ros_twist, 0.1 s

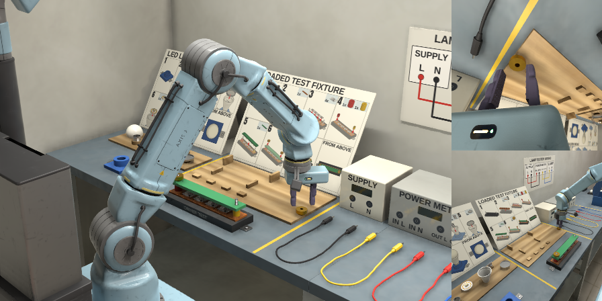R 523 -110 47, 0 0 -100, -76 65 0, 37. Camera -598 -945 736, 67 65 -37, 69 -72 -1

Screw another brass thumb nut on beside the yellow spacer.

twist: {linear: {x: 0.000, y: 0.000, z: -0.059}, angular: {x: 0.00, y: 0.00, z: 0.00}}
gripper: {position: 0.037}
